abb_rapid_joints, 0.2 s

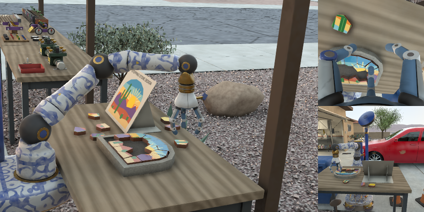R joints -21 50 -70 65 46 89 72, 603 -116 117, 3 -3 -100, -33 -95 2, 77, tips 0 -46 146, 40 23 146, -40 23 146. Torso joints 416. Base. Camera -183 -1535 709, 41 86 -30, 91 -41 6
MoveAbsJ [-21.3,50.3,-70.1,64.7,46.1,89.4,72.0], vmax, fine, tool0;
g_MoveTo 76.6;
Set_thumb [0.0,-46.1,146.3];
Set_index [40.4,23.0,146.5];
Set_middle [-40.0,23.4,146.4];
Set_torso [415.8];
Set_base [0.0,0.0,0.0];

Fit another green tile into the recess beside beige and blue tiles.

MoveAbsJ [-21.5,53.1,-68.6,57.4,48.3,93.2,84.5], vmax, fine, tool0;
g_MoveTo 77.1;
Set_thumb [0.0,-46.4,146.3];
Set_index [40.4,23.5,146.1];
Set_middle [-40.3,23.6,146.4];
Set_base [0.0,0.1,0.0];
